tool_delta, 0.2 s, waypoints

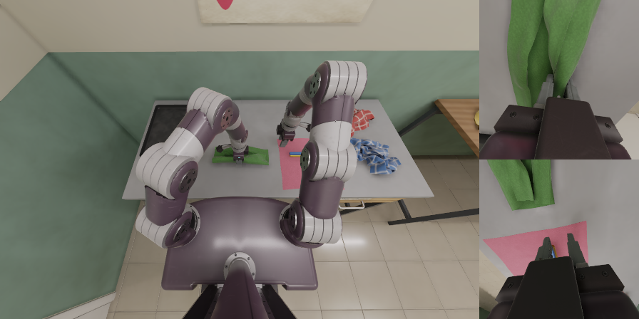R 217 677 460, 0 100 1, 1 -1 100, 33. L -4 743 392, 0 100 1, -1 1 -100, 25. Base. Head 0 62. Camera 1560, 0 88 47, 100 0 0

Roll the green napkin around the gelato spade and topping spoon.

R499500500502500500500 L500498493501500499495 B500500500
